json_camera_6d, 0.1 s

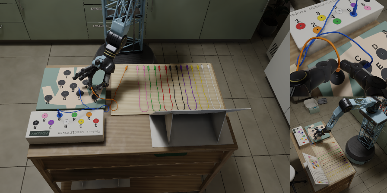R -267 -48 1354, -45 88 16, -84 -48 26, 2, tips 0 -13 177, 30 107 170, 0 12 179, -30 107 170. Base. Camera 1970, 6 -60 -80
{"arm": {"position": [-0.267, -0.048, 1.354], "rotation": [-0.305, 0.015, -0.952, -0.839, -0.478, 0.261], "gripper": 0.002, "thumb": [0.000, -0.013, 0.177], "index": [0.030, 0.107, 0.170], "middle": [0.000, 0.012, 0.179], "ring": [-0.030, 0.107, 0.170]}, "base": [0.000, 0.000, 0.000]}

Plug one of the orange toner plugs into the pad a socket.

{"arm": {"position": [-0.265, -0.044, 1.370], "rotation": [-0.303, 0.004, -0.953, -0.835, -0.484, 0.263], "gripper": 0.000, "thumb": [0.000, -0.008, 0.174], "index": [0.030, 0.108, 0.169], "middle": [0.000, 0.002, 0.176], "ring": [-0.030, 0.107, 0.170]}, "base": [0.000, 0.000, 0.000]}
